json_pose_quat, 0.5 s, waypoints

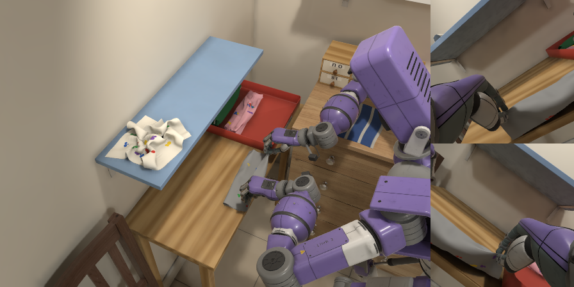R 522 -91 74, 42 5 -91, 90 10 42, 0, tips 17 46 122, 22 59 126, 4 56 124, -13 53 122. L 501 120 78, 41 4 -91, -90 -10 -42, 0, tips 16 -44 122, 20 -58 125, 4 -55 123, -12 -53 122. Base. Camera 192 827 1168, 35 -58 -73, -87 -48 -4
{"right": {"position": [0.522, -0.091, 0.074], "rotation": [0.143, 0.651, 0.728, 0.160], "gripper": 0.000, "thumb": [0.017, 0.046, 0.122], "index": [0.022, 0.059, 0.126], "middle": [0.004, 0.056, 0.124], "ring": [-0.013, 0.053, 0.122]}, "left": {"position": [0.501, 0.120, 0.078], "rotation": [0.157, -0.727, 0.653, -0.143], "gripper": 0.000, "thumb": [0.016, -0.044, 0.122], "index": [0.020, -0.058, 0.125], "middle": [0.004, -0.055, 0.123], "ring": [-0.012, -0.053, 0.122]}, "base": [0.000, 0.000, 0.000]}

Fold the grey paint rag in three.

{"right": {"position": [0.537, -0.089, 0.065], "rotation": [0.133, 0.653, 0.730, 0.152], "thumb": [0.018, 0.060, 0.115], "index": [0.020, 0.046, 0.120], "middle": [0.004, 0.052, 0.122], "ring": [-0.013, 0.054, 0.122]}, "left": {"position": [0.521, 0.122, 0.072], "rotation": [0.149, -0.729, 0.655, -0.134], "thumb": [0.018, -0.057, 0.116], "index": [0.020, -0.044, 0.120], "middle": [0.004, -0.052, 0.122]}}
